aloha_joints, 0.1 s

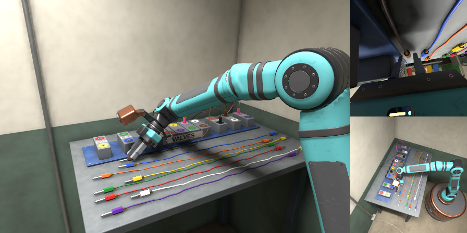R joints -7 17 99 52 69 -106, 786 251 23, -1 73 -68, -100 -2 0, 24. Base. Camera 11 512 452, 82 -48 -32, -50 -86 0
[-0.120, 0.294, 1.725, 0.901, 1.196, -1.853, 0.22, 0.000, 0.000, 0.000]

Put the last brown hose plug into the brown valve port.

[-0.121, 0.289, 1.733, 0.902, 1.193, -1.854, 0.22, 0.000, 0.000, 0.000]
